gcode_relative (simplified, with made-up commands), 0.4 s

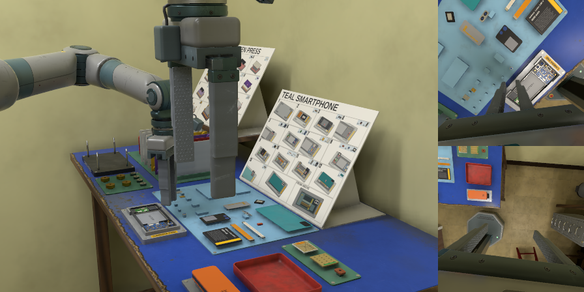R 389 -349 1118, 0 0 -100, 0 -100 0, 128. L 505 279 847, 0 -1 -100, -59 -80 1, 27. Base. Camera 220 -871 1285, 33 91 -25, 94 -35 -2

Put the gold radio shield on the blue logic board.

T1 G91 G1 X0.4 Y0.1 Z-0.1
T2 G91 G1 X40.7 Y64.5 Z-6.9 A0.2 B0.1 C-28.6 S27.0
